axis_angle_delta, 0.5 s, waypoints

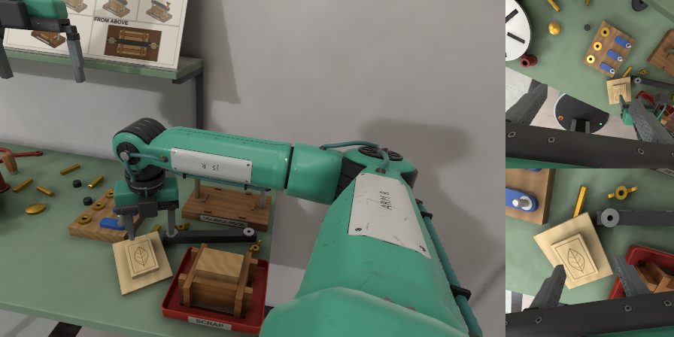R 557 -137 90, 4 2 -100, 14 -99 -2, 67. L 683 47 374, 0 0 -100, 0 -100 0, 110. Camera 119 -240 503, 84 -19 -50, -17 -98 10

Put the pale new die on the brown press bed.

right position: -1.7 2.4 -2.5; rotation: -0.01 -0.35 0.94 13.5; gripper: 8.0
left position: 0.0 0.0 0.0
